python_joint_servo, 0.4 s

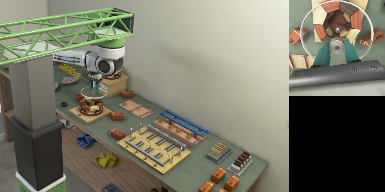R joints -110 84 108 101 -80 -73 -10, 554 364 173, 0 0 -100, -28 96 0, 36. Torso joints 607. Base. Camera -645 -992 1126, 70 54 -48, 65 -76 10
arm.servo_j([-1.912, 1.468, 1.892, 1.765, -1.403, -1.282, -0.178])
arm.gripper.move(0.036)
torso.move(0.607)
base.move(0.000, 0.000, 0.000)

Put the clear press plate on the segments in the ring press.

arm.servo_j([-1.924, 1.457, 1.904, 1.750, -1.393, -1.273, -0.157])
arm.gripper.move(0.028)
torso.move(0.608)
